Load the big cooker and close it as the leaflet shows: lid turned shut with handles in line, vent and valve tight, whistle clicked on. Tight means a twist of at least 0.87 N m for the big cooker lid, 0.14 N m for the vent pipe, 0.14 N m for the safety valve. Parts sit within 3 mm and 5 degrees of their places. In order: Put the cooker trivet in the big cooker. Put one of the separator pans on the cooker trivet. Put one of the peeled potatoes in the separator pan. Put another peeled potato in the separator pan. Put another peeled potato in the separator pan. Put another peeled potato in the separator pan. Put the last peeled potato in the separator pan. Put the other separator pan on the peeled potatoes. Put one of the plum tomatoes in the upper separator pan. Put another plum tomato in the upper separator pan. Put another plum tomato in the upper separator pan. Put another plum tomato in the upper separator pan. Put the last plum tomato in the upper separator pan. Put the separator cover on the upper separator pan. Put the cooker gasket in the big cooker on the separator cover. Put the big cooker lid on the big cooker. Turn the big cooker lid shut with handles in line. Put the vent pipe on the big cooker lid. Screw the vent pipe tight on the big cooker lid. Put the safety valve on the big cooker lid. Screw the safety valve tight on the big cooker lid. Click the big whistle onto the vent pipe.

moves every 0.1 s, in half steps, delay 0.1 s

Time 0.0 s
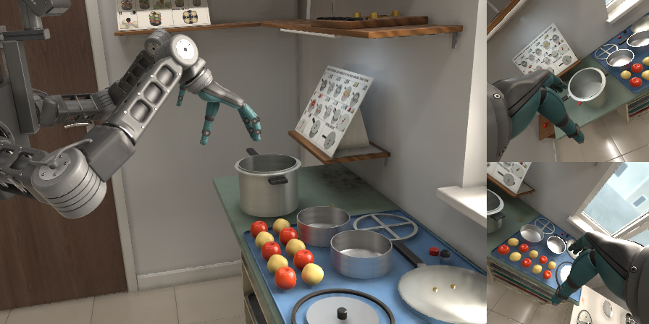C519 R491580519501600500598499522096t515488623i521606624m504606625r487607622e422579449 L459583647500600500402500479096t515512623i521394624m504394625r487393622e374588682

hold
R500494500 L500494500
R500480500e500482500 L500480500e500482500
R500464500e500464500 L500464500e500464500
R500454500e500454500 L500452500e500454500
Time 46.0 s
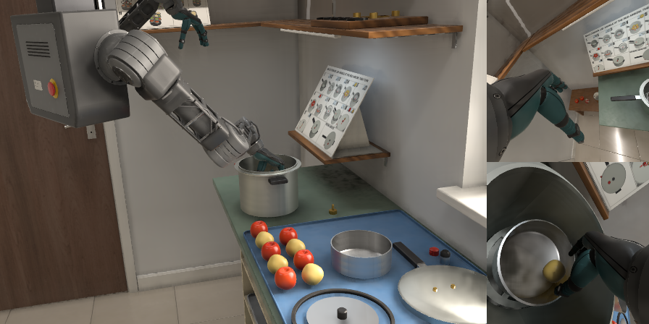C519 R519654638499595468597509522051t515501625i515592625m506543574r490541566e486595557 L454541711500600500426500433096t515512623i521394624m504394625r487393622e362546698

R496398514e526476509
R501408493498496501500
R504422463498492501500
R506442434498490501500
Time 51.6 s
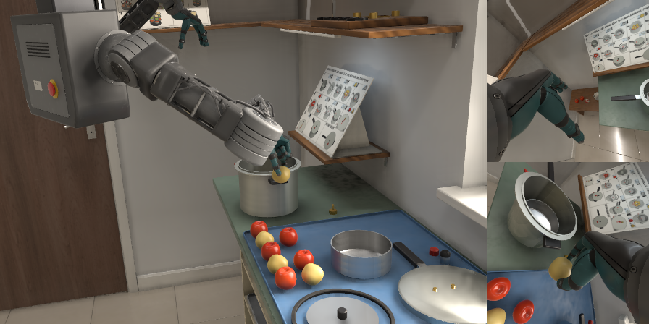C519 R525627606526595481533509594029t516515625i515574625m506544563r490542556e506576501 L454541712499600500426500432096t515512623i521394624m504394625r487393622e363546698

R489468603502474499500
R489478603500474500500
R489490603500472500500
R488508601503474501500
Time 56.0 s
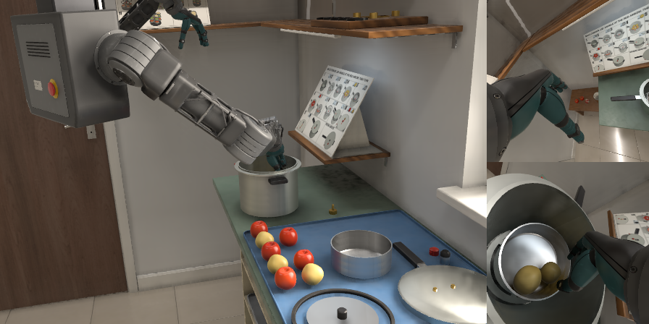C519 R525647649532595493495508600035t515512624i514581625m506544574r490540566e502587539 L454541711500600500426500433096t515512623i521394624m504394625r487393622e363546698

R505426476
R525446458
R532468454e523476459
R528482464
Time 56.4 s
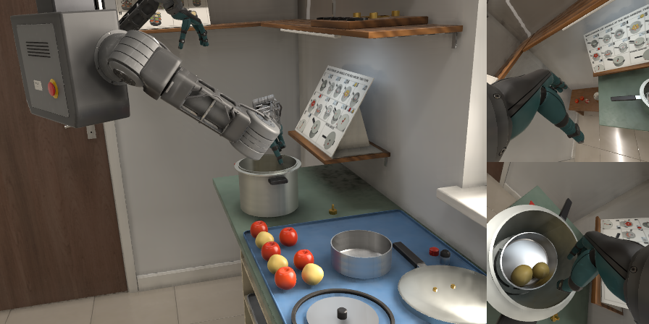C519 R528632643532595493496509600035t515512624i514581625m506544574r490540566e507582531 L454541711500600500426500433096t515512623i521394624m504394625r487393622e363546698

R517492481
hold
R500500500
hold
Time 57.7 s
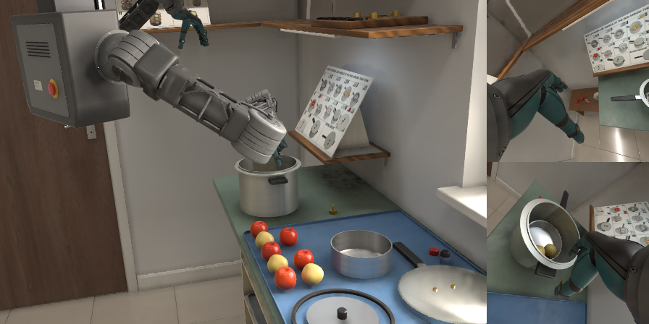C519 R522627615530595488512508599052t515501624i515592625m506544574r490540566e506577503 L454541711500600500426500433096t515512623i521394624m504394625r487393622e363546698

R469544409498520501500
R470560414500520500500
R472568417500522500500
R473572419498522501500
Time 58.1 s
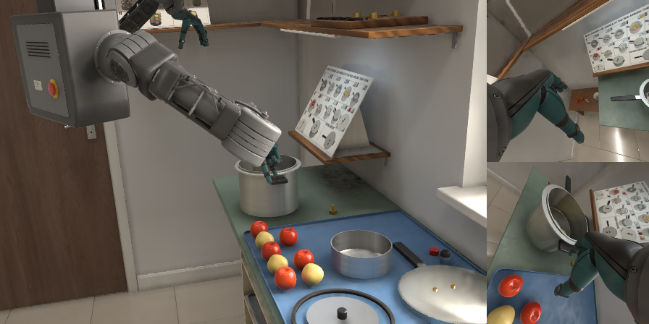C519 R516637595527595484528508596052t515501624i515592625m506544574r490540566e501573488 L454541711500600500426500433096t515512623i521394624m504394625r487393622e363546698

R474574421498520501500
R474572421500520500500
R475568422499520498500
R478556437499516498500
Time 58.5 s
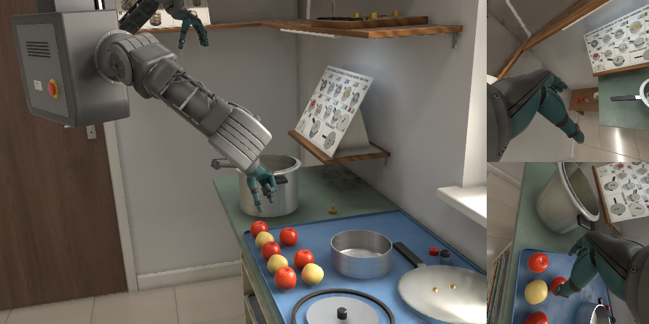C519 R510652578524595479543509590052t515501624i515592625m506544574r490540566e496571479 L454541711500600500426500433096t515512623i521394624m504394625r487393622e363546698

R486540455500512500500
R493520476
hold
R500502500
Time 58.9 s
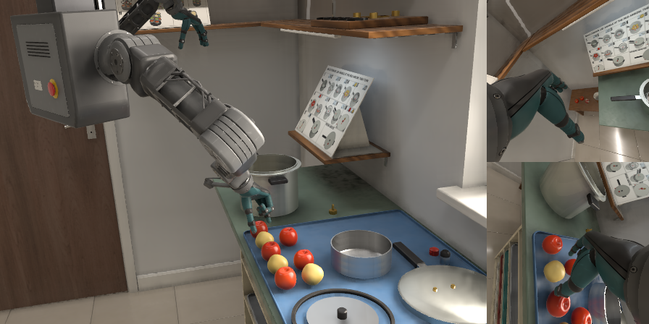C519 R507660569523595478549508587052t515501624i515592625m506544574r490540566e494571477 L453541711500600500426500433096t515512623i521394624m504394625r487393622e363546698

hold
R500504500t500506500i500494500
R504522500t500512500i500488500
R507542501t500512500i500488500
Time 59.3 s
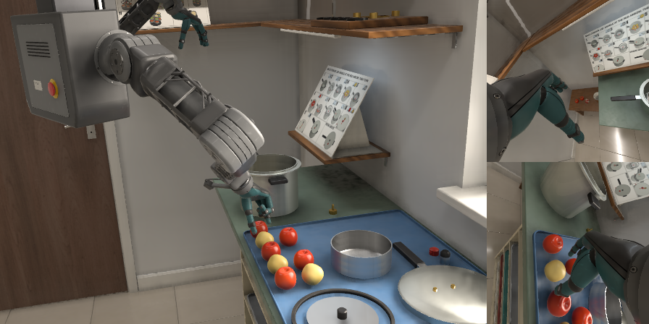C519 R508662569523595478549509587043t515507624i515586625m506544574r490540566e493572477 L454541711500600500426500433096t515512623i521394624m504394625r487393622e363546698

R509548500t500511500i500488500e495522512
R509542495t500510500i500488500
R508524493t500509500i500495500
Rt500499500
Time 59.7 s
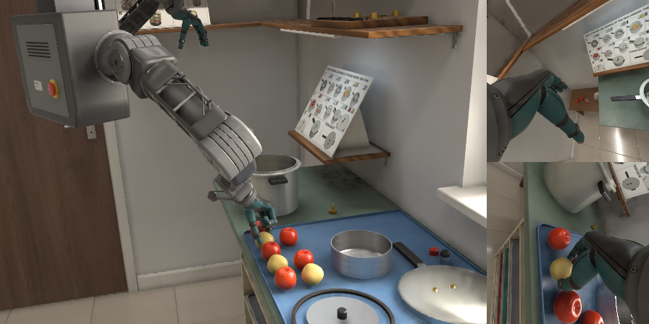C519 R509670569523595478549508587030t514515625i515576626m506544574r490540566e492576479 L454541712500600500426500433096t515512623i521394624m504394625r487393622e363546698

Rt501504499i501494499m500500499r500500499
Rt501508499i501489498m500500497r500500497
Rt501511499i501488498
Rt501513498i501488498m500500497r500500497
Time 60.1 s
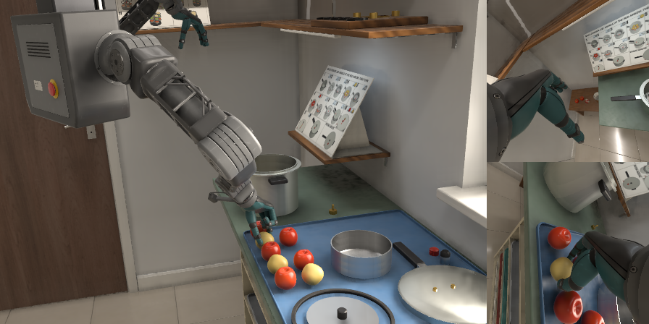C519 R509670569523595478549508587030t515515624i515575625m506544571r490540563e492576479 L454541712500600500426500433096t515512623i521394624m504394625r487393622e363546698

Rm500500497r500500497
Rm500500497
Rt501512499i502488498m500500497r500500497
hold
Rm500500497r500501497
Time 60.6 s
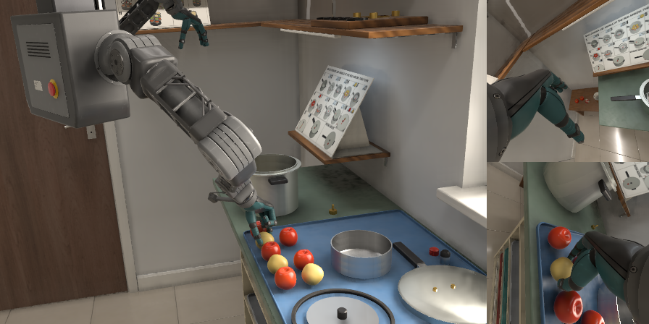C519 R509670569523595478549508587029t515515624i515575625m506544567r490540560e492576479 L454541712500600500426500433096t515512623i521394624m504394625r487393622e363546698

R499504498
R499500498m500500497r500501498
R499478498
R499452503500498500500
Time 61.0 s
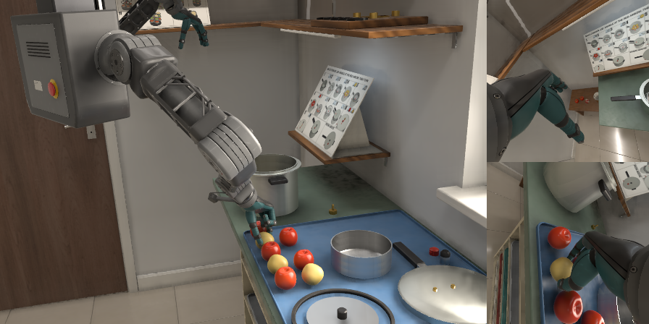C519 R509669569523595478549509587029t515515624i515575625m506544564r490541557e493575478 L454541712500600500426500433096t515512623i521394624m504394625r487393622e363546698

R503432517500488500500m500501499r500501499
R504426532500478500500
R504430544500470500500
R504436548500466500500
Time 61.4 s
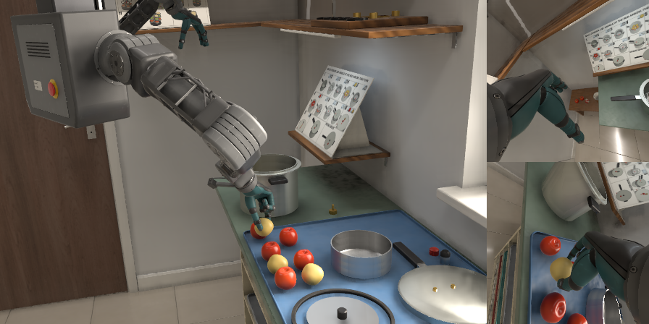C519 R510655573525595481539508592030t515515624i515575625m506545563r490542556e497568478 L454541712500600500426500433096t515512623i521394624m504394625r487393622e363546698

R504440551500464500500
R504440553500462500500
R504440553501462502500
R505440550501464502500
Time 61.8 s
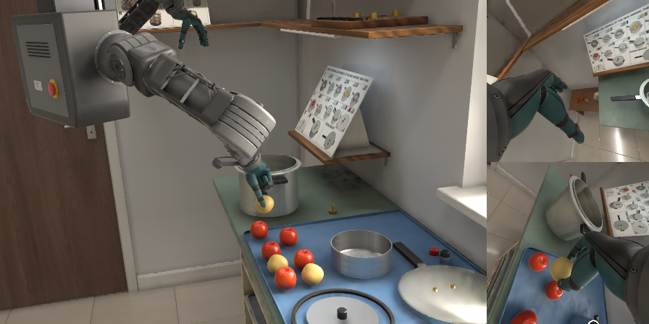C519 R511642585530595488512509599030t515515624i515575625m506545563r490542556e501564481 L453541711499600500426500433096t515512623i521394624m504394625r487393622e363546698

R505442550500464500500
R504442553500464500500
R505444554501462502500
R506450556501462502500
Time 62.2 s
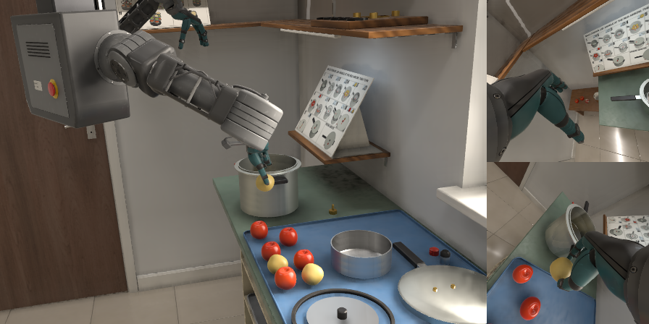C519 R512630596532595496485509598030t515515624i515575625m506545563r490542556e506563487 L453541711499600500426500433096t515512623i521394624m504394625r487393622e363546698

R507462561500464500500
R507472565500464500500
R507482569500462500500
R507492574500462500500e519520574
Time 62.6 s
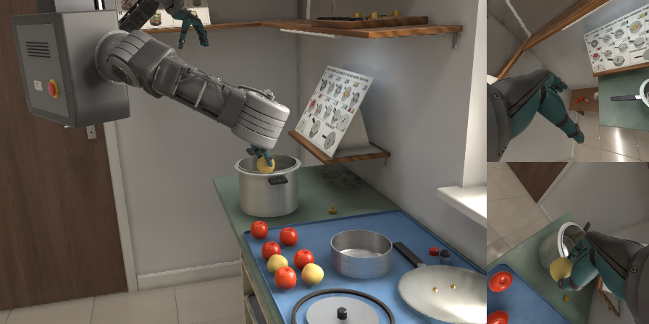C519 R513622610531595505459509591030t515515624i515575625m506545563r490542556e510568499 L453541712499600500426500433096t515512623i521394624m504394625r487393622e363546698

R508500578500464500500
R509502577502464499500
R508508576502464499500
R510512575500464500500
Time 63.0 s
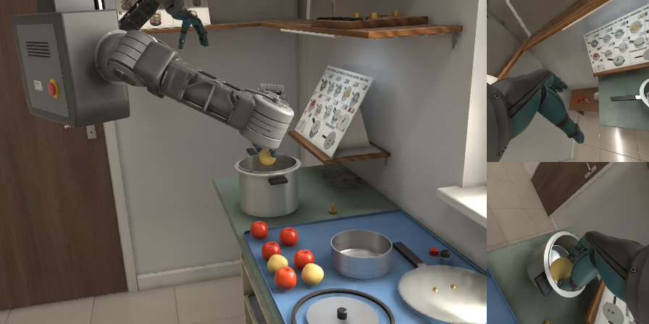C519 R515622627529595514435509576030t515515624i515575625m506545563r490542556e512572517 L454541711499600500426500433096t515512623i521394624m504394625r487393622e363546698

R510514575500462500500
R508516576500462500500
R509522573502466499500
R509528569502468499500
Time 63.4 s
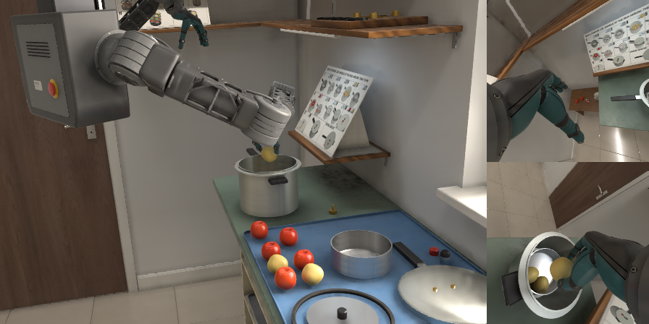C519 R517625643524595521417509555030t515515624i515575625m506545563r490542556e511574537 L454541711499600500426500433096t515512623i521394624m504394625r487393622e363546698

R508544555500474500500
R506564543500484500500
R506584527502492499500
R506594515
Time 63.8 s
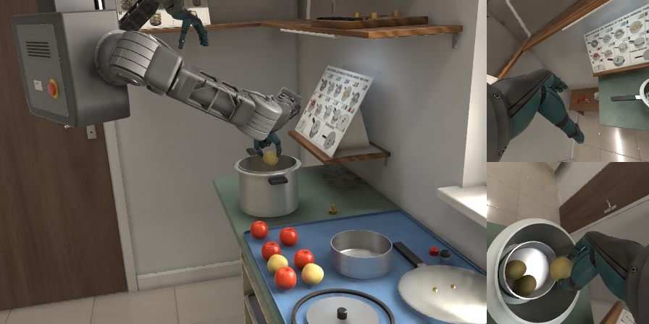C519 R518637655519595525409508540030t515515624i515575625m506545563r490542556e505577553 L454541712499600500426500433096t515512623i521394624m504394625r487393622e363546698

R506580510
R504556507
R502528503
hold
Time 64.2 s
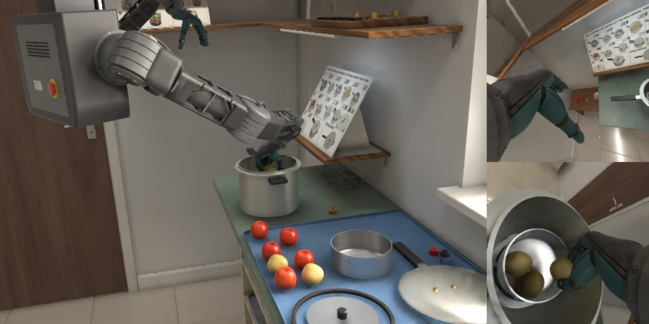C519 R519651657519595525409508540030t515515624i515575625m506545563r490542556e500580559 L453541712499600500426500433096t515512623i521394624m504394625r487393622e363546698

hold
hold
R503518510
R504536519
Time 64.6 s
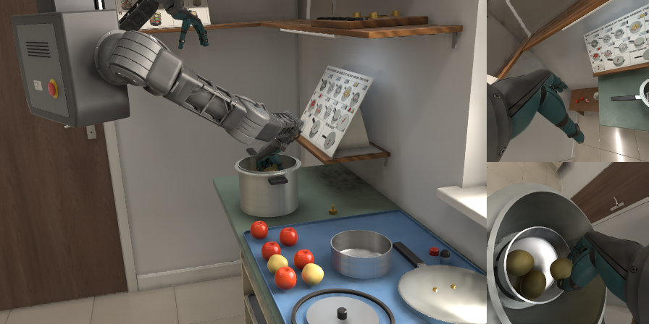C519 R519654657520595525409508540030t515515624i515575625m506545563r490542556e499580561 L454541711500600500426500433096t515512623i521394624m504394625r487393622e363546698

R502544520
R504546511
R505540504499500498500t502513498r500501500
R502528503
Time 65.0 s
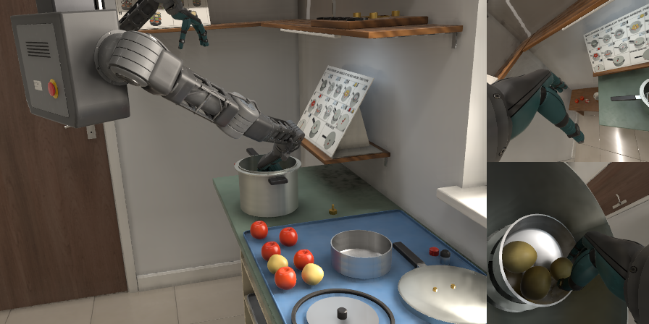C519 R520663660520595525409508540030t515515624i515575625m506545563r490543556e492578573 L453541711499600500426500433096t515512623i521394624m504394625r487393622e363546698

R500514500
hold
R502500499
hold
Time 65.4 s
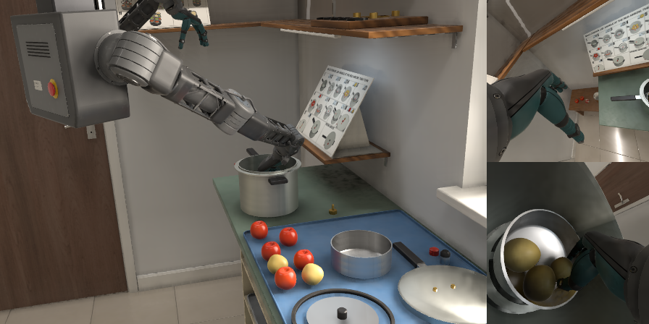C519 R520665660520595525409509540030t516515624i515575625m506545563r490543556e490577575 L454541711500600500426500433096t515512623i521394624m504394625r487393622e363546698

hold
Rt500509499i500491499
Rt500503500i500497500
Rt500499500i500501500
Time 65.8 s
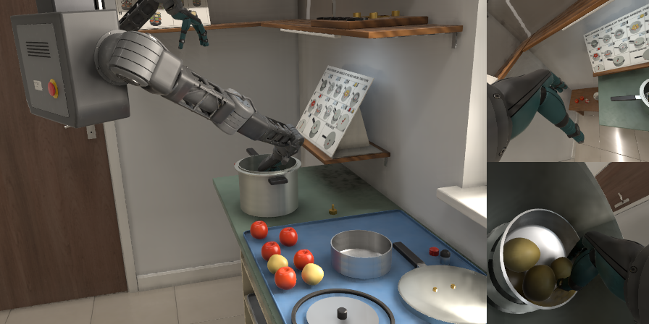C519 R520665660520595525409509540030t516515624i515576625m506545563r490543556e490577575 L454541711500600500426500433096t515512623i521394624m504394625r487393622e363546698

R500502500t500497500i501503500
Rt500496500i500504500
R500500500
Rt500499500i500502500m500500502r500499502
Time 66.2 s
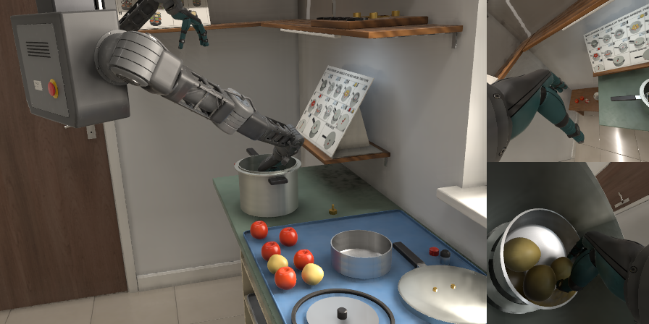C519 R520665660520595525409509540036t516511624i515580625m506545563r490543556e490577576 L453541711500600500426500433096t515512623i521394624m504394625r487393622e363546698

Ri500502500m500499506r500499505
Rr500497506
Rt499501500m500500506r500498506
R500496500m500500506r500499505
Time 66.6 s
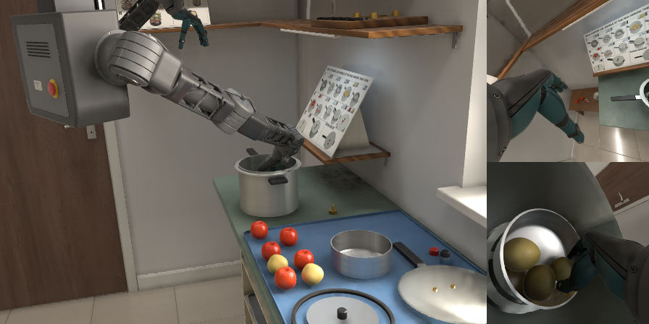C519 R520665660520595525409509540036t516511624i515581625m506544569r490540562e490577576 L453541711500600500426500433096t515512623i521394624m504394625r487393622e363546698

R500476500
R499454498r500500502
R497432490e553502431
R492412486
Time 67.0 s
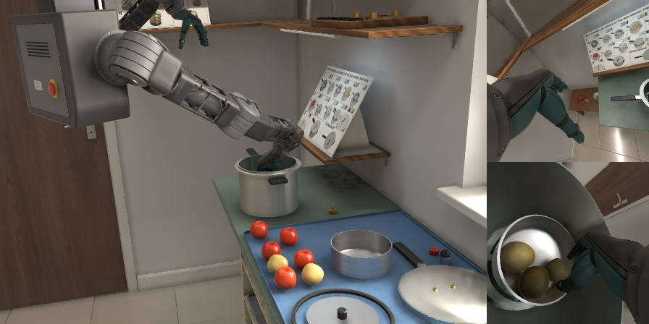C519 R519656660521595525409509540036t515512624i515581625m506544574r490540566e497579565 L453541712500600500426500433096t515512623i521394624m504394625r487393622e363546698

R494400481
R494396481
R503412489
R516438500
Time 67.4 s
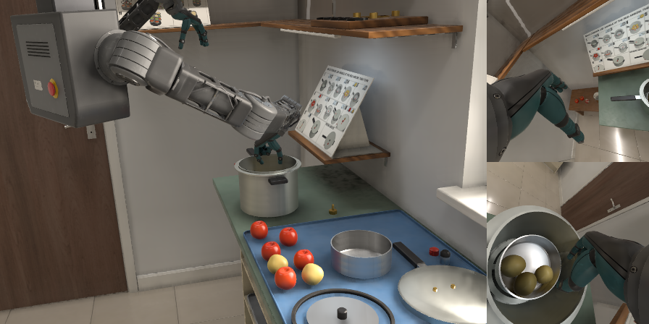C519 R518637656521594525409510540036t515512624i515581625m506544574r490540566e505576554 L454541711500600500426500433096t515512623i521394624m504394625r487393622e362546698

R517466506
hold
R500498500
hold
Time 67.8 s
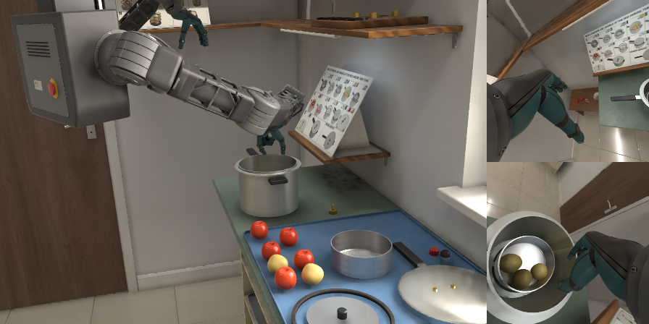C519 R521631656520595525409509540036t515512624i515581625m506544574r490540566e507573554 L453541711500600500426500433096t515512623i521394624m504394625r487393622e362546698

Rt500499500i500501500
R500498491501506502500t500489500i500511500
R499496478502514503500
R499494462501524506500t500492500
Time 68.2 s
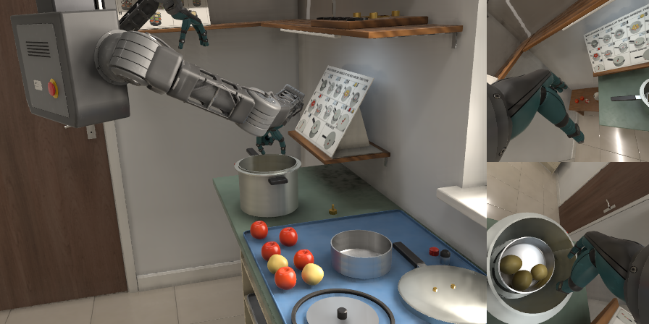C519 R521630654520595525411508544048t515504625i515590626m506544574r490540566e508574550 L454541712500600500426500433096t515512623i521394624m504394625r487393622e362546698

R497490451503532510500
R496490445505536509500
R497490442505536509500
R497490442505536509500e509496410
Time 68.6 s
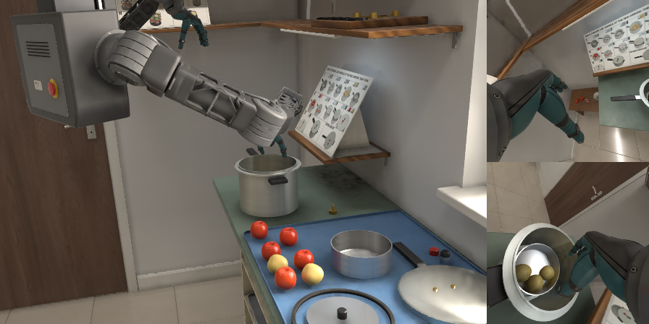C519 R520628643521595522425501566052t515501625i515592625m506544574r490540566e510577532 L453541711500600500426500433096t515512623i521394624m504394625r487393622e362546698

R498492444505538509500
R497496442505538509500
R495500443506536510500
R498504444505536509500
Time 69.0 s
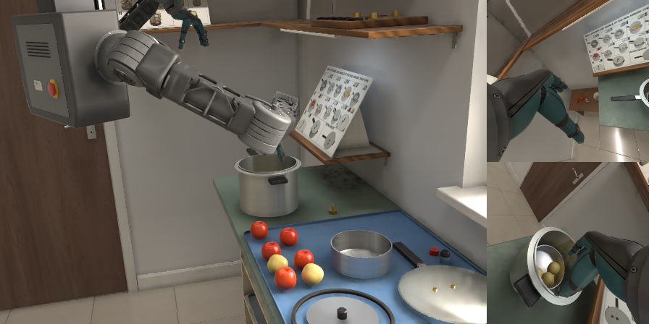C519 R519627630520596520446493584052t515501625i515592625m506544574r490540566e510575513 L453541712500600500426500433096t515512623i521394624m504394625r487393622e363546698

R498506444505536509500
R497508442505536509500
R497510442505536509500
R498510444505538509500
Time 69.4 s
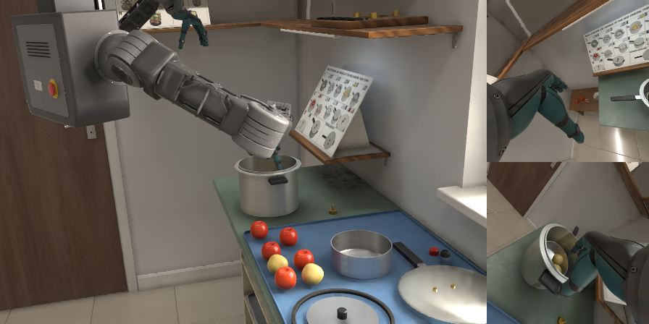C519 R519629618519596519471487595052t515501625i515592625m506544574r490540566e507572498 L454541711500600500426500433096t515512623i521394624m504394625r487393622e363546698

R498510444503538510500
R498512444503536510500
R496514445505536509500
R496518445505538509500
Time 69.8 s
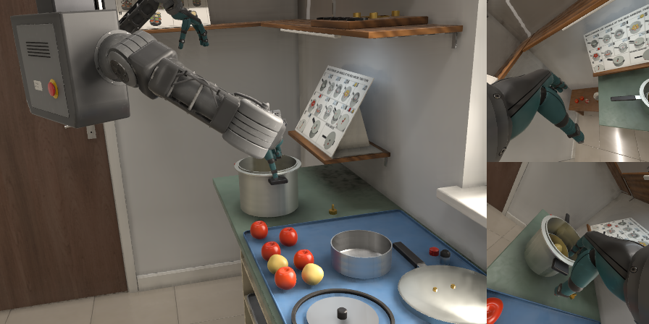C519 R519631606518597517499483599052t515501625i515592625m506544574r490540566e503568486 L454541712500600500426500433096t515512623i521394624m504394625r487393622e363546698

R497520446505538509500
R497520446505536509500
R497522446505536509500
R497522446505538509500
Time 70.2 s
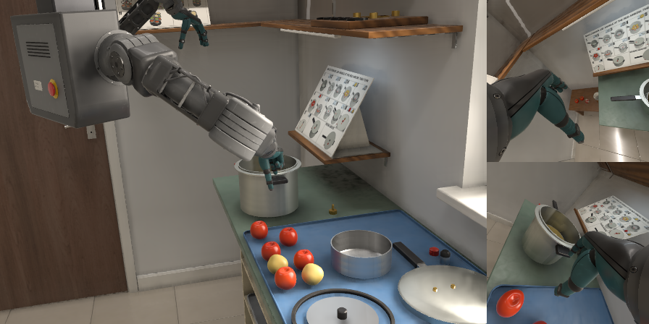C519 R518635595516597516524480595052t515501625i515592625m506544574r490540566e498566479 L454541712500600500426500433096t515512623i521394624m504394625r487393622e363546698

R497520446505538509500
R499520445502538508500
R497520446502538508500
R497522446505538509500e457508469
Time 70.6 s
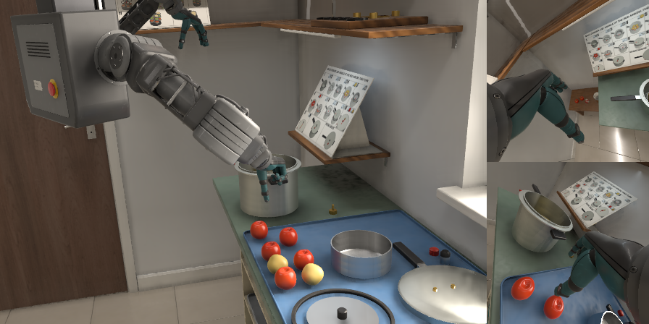C519 R518640583514598515551480584052t515501625i515592625m506544574r490540566e492565471 L454541711500600500426500433096t515512623i521394624m504394625r487393622e363546698

R497522446505536509500e453512469
R497522446505536509500e449514471
R497520446505538509500e449514474
R497520446504538507500
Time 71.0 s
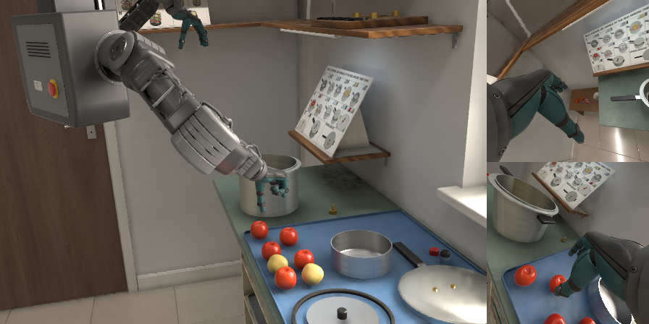C519 R517645570511598516576481563052t515501625i515592625m506544574r490540566e479568463 L454541712500600500426500433096t515512623i521394624m504394625r487393622e363546698

R497520446504536507500
R497522446505536509500
R497522446503538510500
R497520446502538508500
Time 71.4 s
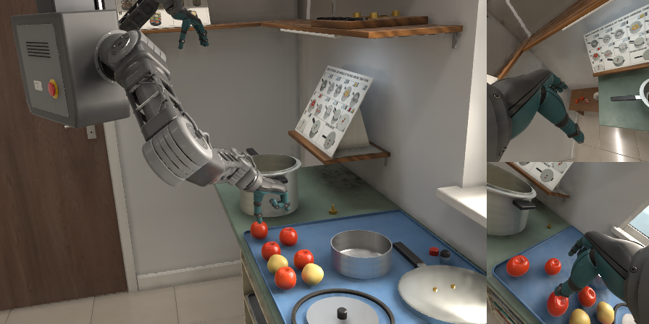C519 R516649558509598516591485539052t515501625i515592625m506544574r490540566e466571459 L454541711500600500426500433096t515512623i521394624m504394625r487393622e363546698

R497520446504536507500e444512490
R498522444505536509500e445510492
R499522445505538509500e447512496
R497520446505538509500
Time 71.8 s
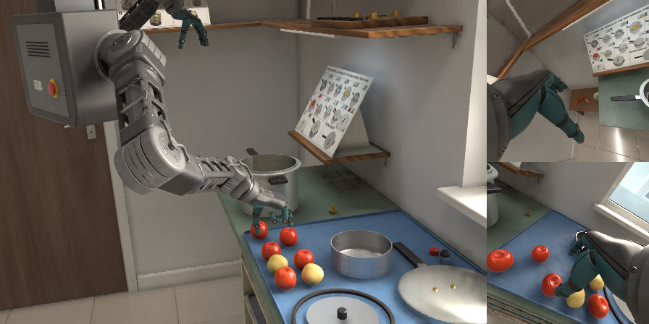C519 R516653548507598517598490515052t515501625i515592625m506544574r490540566e457573457 L454541711500600500426500433096t515512623i521394624m504394625r487393622e362546698

R497520446504536507500
R499520445502536508500
R497520446503536510500
R498518455504532507500e467508503
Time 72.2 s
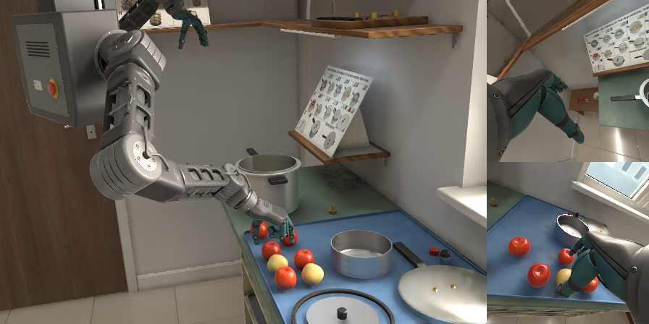C519 R515658535506598519599497484052t515501625i515592625m506544574r490540566e444576457 L453541712500600500426500433096t515512623i521394624m504394625r487393622e362546698

R498514464503524505500
R500508479502514503500
R500502491
hold
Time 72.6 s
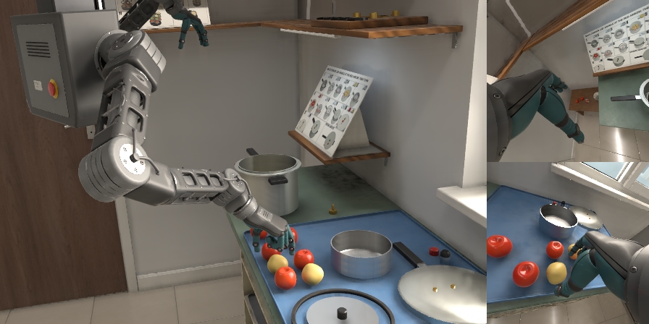C519 R515660529505598520596500473052t515501625i515592625m506544574r490540566e440576457 L453541712500600500426500433096t515512623i521394624m504394625r487393622e363546698

hold
R502504503i500499500
R506522510t500511500i500488500
R512540516
R510548517t500510500i500489500
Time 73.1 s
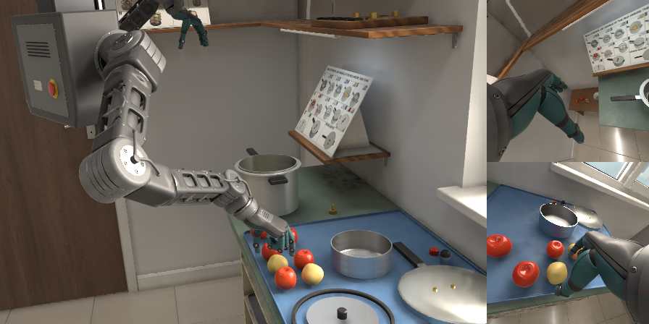C519 R516663531505598520596500473043t515507625i515585626m506544574r490540566e441580460 L454541711500600500426500433096t515512623i521394624m504394625r487393622e363546698

R505544513t500510500i500488500e506530522
R501526506t500509500i500489500e504516511
Rt500504500i500500499e502504503
R497504499t501502499i501496499
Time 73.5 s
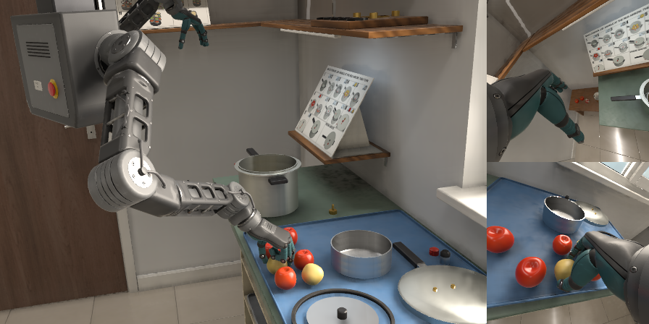C519 R517670533506598520596500473031t515514625i515576626m506544574r490540566e442584462 L454541712500600500426500433096t515512623i521394624m504394625r487393622e363546698

R497504499t500507499i501492499m500500498r500500498
Rt500510498i501487498m500500497r500500497
Rt500510499m500500497r500500497
Rt500512499i501487498m500500497r500500497
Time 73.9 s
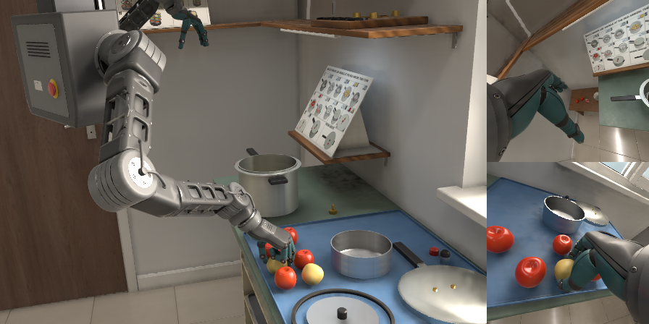C519 R517670533506598520596500473030t515514624i515575625m506544571r490540564e442584463 L454541711500600500426500433096t515512623i521394624m504394625r487393622e363546698

Rm500500497r500500497
Rm500500497r500500497
hold
Ri501488498m500500497r500501497
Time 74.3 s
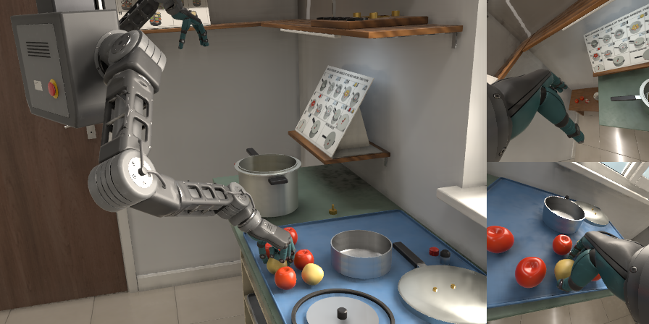C519 R517670533506598520596500473030t515514624i515575625m506544568r490540560e442584462 L454541711500600500426500433096t515512623i521394624m504394625r487393622e363546698

hold
R497498499
R498474501m500500497r500501498
R499448507e509478483
